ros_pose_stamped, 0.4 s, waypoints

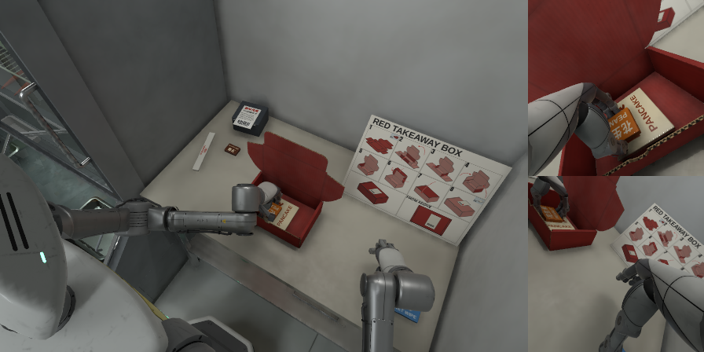R 542 -391 903, 0 1 -100, 92 40 0, 104, tips 8 -17 129, 24 115 134, 6 120 131, -11 120 128. L 600 -5 833, 0 0 -100, -100 1 0, 50, tips 13 -16 134, 25 -81 135, 6 -82 135, -11 -83 131. Base. Camera 119 -300 1827, 48 32 -82, 53 -85 -2
right_pose: {position: {x: 0.5425, y: -0.3907, z: 0.9026}, orientation: {x: -0.546, y: -0.838, z: -0.005, w: 0.003}}
right_gripper: {position: 0.1037}
right_thumb: {thumb_x: 0.0079, thumb_y: -0.0173, thumb_z: 0.1292}
right_index: {index_x: 0.0243, index_y: 0.1154, index_z: 0.1337}
right_middle: {middle_x: 0.0062, middle_y: 0.1200, middle_z: 0.1311}
right_ring: {ring_x: -0.0114, ring_y: 0.1204, ring_z: 0.1277}
left_pose: {position: {x: 0.5997, y: -0.0049, z: 0.8331}, orientation: {x: 0.705, y: -0.709, z: -0.003, w: 0.000}}
left_gripper: {position: 0.0498}
left_thumb: {thumb_x: 0.0129, thumb_y: -0.0159, thumb_z: 0.1340}
left_index: {index_x: 0.0249, index_y: -0.0815, index_z: 0.1354}
left_middle: {middle_x: 0.0062, middle_y: -0.0824, middle_z: 0.1354}
left_ring: {ring_x: -0.0115, ring_y: -0.0827, ring_z: 0.1315}
base: {forward: 0.0000, left: 0.0000, turn_left: 0.000}

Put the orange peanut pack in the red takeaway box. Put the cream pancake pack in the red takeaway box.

right_pose: {position: {x: 0.5244, y: -0.5055, z: 0.8825}, orientation: {x: -0.693, y: -0.721, z: 0.000, w: 0.001}}
right_thumb: {thumb_x: 0.0075, thumb_y: -0.0178, thumb_z: 0.1294}
right_index: {index_x: 0.0245, index_y: 0.1196, index_z: 0.1307}
right_middle: {middle_x: 0.0061, middle_y: 0.1205, middle_z: 0.1316}
right_ring: {ring_x: -0.0114, ring_y: 0.1203, ring_z: 0.1277}
left_pose: {position: {x: 0.5996, y: -0.0047, z: 0.8328}, orientation: {x: 0.705, y: -0.709, z: -0.003, w: 0.000}}
left_gripper: {position: 0.0348}
left_thumb: {thumb_x: 0.0139, thumb_y: -0.0379, thumb_z: 0.1301}
left_index: {index_x: 0.0237, index_y: -0.0694, index_z: 0.1334}
left_middle: {middle_x: 0.0059, middle_y: -0.0764, middle_z: 0.1343}
left_ring: {ring_x: -0.0109, ring_y: -0.0791, ring_z: 0.1305}
base: {forward: -0.0001, left: 0.0001, turn_left: 0.000}
